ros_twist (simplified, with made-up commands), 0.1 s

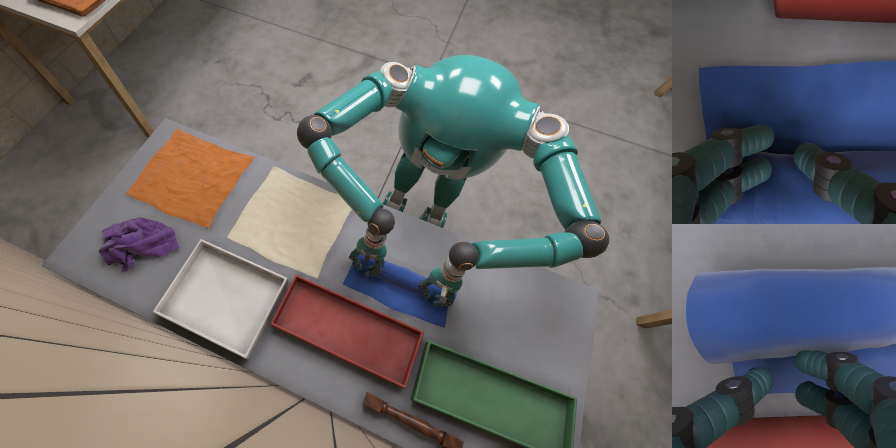R 571 -101 55, 26 0 -97, 0 100 0, 13, tips 0 -15 145, 12 15 147, -12 15 147. L 571 125 53, 25 0 -97, -2 -100 -1, 13, tips 0 15 145, 12 -15 147, -12 -15 147. Base. Camera 922 -72 1116, -39 -15 -91, -40 92 2

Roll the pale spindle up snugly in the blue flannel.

right_twist: {linear: {x: 0.013, y: 0.001, z: -0.004}, angular: {x: 0.00, y: 0.00, z: 0.00}}
right_gripper: {position: 0.015}
right_thumb: {thumb_x: 0.000, thumb_y: 0.000, thumb_z: 0.000}
right_index: {index_x: 0.000, index_y: 0.000, index_z: 0.000}
right_middle: {middle_x: 0.000, middle_y: 0.000, middle_z: 0.000}
left_twist: {linear: {x: 0.014, y: 0.000, z: -0.002}, angular: {x: 0.00, y: 0.00, z: 0.00}}
left_gripper: {position: 0.014}
left_thumb: {thumb_x: 0.000, thumb_y: 0.000, thumb_z: 0.000}
left_index: {index_x: 0.000, index_y: 0.000, index_z: 0.000}
left_middle: {middle_x: 0.000, middle_y: 0.000, middle_z: 0.000}
cmd_vel: {linear: {x: 0.000, y: 0.000}, angular: {z: 0.00}}
